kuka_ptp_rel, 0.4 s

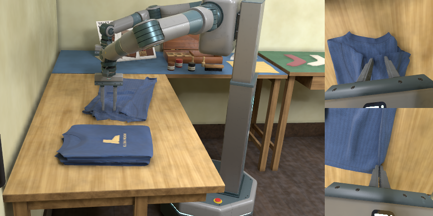R joints 80 6 -98 66 83 -74 -55, 700 28 47, 6 3 -100, 89 45 6, 4. L joints 87 76 -115 114 77 -65 -24, 454 477 29, 0 0 -100, 91 42 0, 42. Torso joints 743. Base. Camera -289 2004 710, 28 -89 -37, -95 -32 5

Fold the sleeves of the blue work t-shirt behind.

R: GRIP(6.1)
L: PTP_REL {A1 -0.68, A2 -0.33, A3 -0.05, A4 -0.50, A5 -0.31, A6 0.66, A7 0.03}
